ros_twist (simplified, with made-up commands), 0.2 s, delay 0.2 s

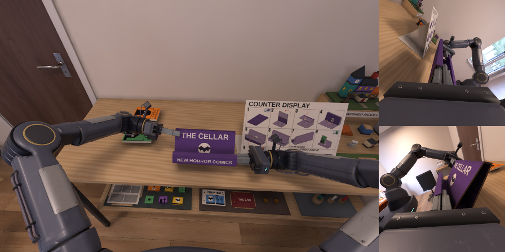R 444 -131 944, 0 100 -2, 96 0 -29, 2. L 528 78 976, -12 -99 -12, -72 1 69, 2. Base. Camera 55 4 1481, 71 4 -70, 6 -100 0

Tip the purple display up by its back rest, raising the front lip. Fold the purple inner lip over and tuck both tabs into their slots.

right_twist: {linear: {x: 0.000, y: 0.000, z: 0.000}, angular: {x: 0.00, y: 0.00, z: 0.00}}
right_gripper: {position: 0.000}
left_twist: {linear: {x: 0.000, y: 0.000, z: 0.000}, angular: {x: 0.00, y: 0.00, z: 0.00}}
left_gripper: {position: 0.000}
cmd_vel: {linear: {x: 0.000, y: 0.000}, angular: {z: 0.00}}
